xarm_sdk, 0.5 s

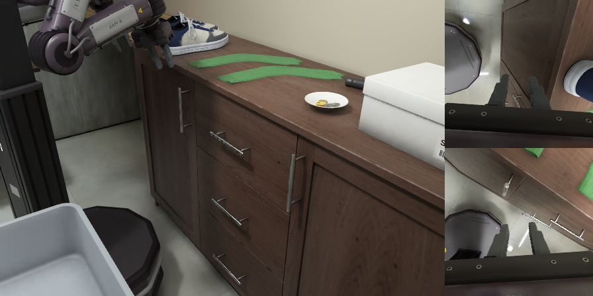R 275 -194 909, 32 -10 -94, 29 -94 20, 31. L 343 79 910, 33 -10 -94, 90 -28 34, 31. Base. Camera -543 -1047 1256, 69 54 -48, 61 -79 0
right.set_servo_cartesian([274.6, -194.3, 909.4, 167.7, -15.8, 20.6])
right.set_gripper_position(240)
left.set_servo_cartesian([343.5, 79.3, 910.0, 160.0, 0.0, 72.6])
left.set_gripper_position(240)
base.move(0.0, 0.0, 0.0)

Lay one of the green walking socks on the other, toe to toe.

right.set_servo_cartesian([274.2, -194.2, 941.3, 167.8, -15.8, 20.6])
left.set_servo_cartesian([343.0, 79.3, 941.4, 160.0, 0.0, 72.6])
